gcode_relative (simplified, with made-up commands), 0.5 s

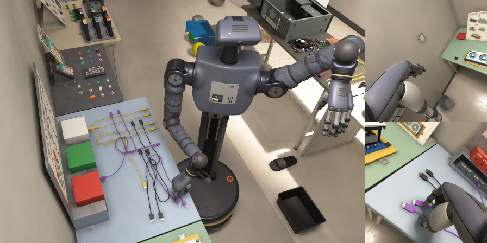R 425 -138 42, 6 4 -100, 60 -80 0, 14, tips 14 27 124, 15 67 125, 6 44 74, -10 40 66, -21 39 59. L 451 302 704, 0 0 -100, -100 0 0, 96, tips 15 12 123, 21 -106 124, 4 -106 125, -13 -107 122, -28 -104 102. Base. Camera 1191 -116 1423, -67 -4 -74, -11 99 5

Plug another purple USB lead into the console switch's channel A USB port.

T1 G91 G1 X3.5 Y5.5 Z-8.3 A0.0 B0.0 C0.0 S7.6
T1 M100 (thumb) 1.2 3.6 -0.3
T1 M100 (index) 0.1 -4.2 0.0
